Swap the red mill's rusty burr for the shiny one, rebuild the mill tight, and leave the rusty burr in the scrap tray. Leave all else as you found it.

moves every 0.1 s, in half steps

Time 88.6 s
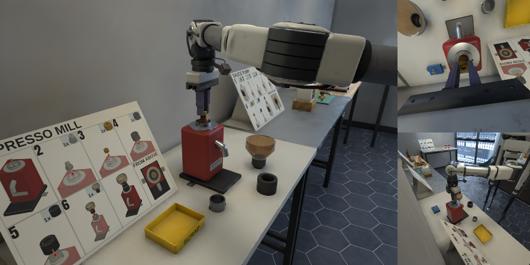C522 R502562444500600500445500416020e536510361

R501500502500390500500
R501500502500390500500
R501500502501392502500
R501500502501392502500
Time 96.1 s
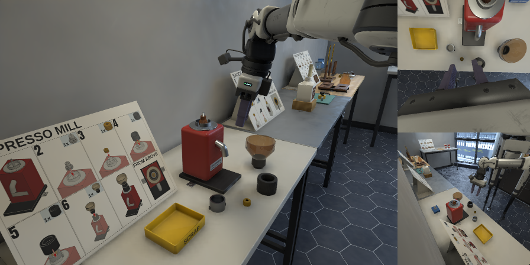C522 R524555414483598513539495592038e546495315

R440454581503524515500
R435476588505522514500
R434490591504520512500
R434498591501518512500
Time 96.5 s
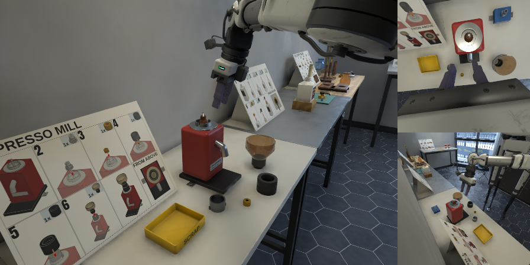C522 R511551432477596518553497585038e541495330

R438504585501516512500
R450514567502512510500
R465524544503508508500
R482524523
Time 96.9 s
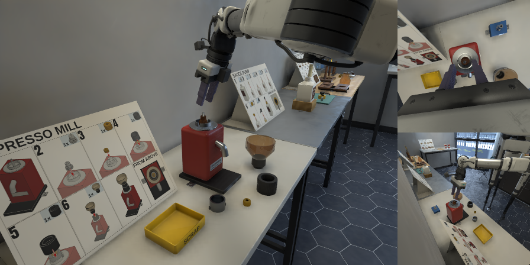C522 R502553444473594520560500580038e538498344

R495520506501502502500
R500512500
R500506500
hold
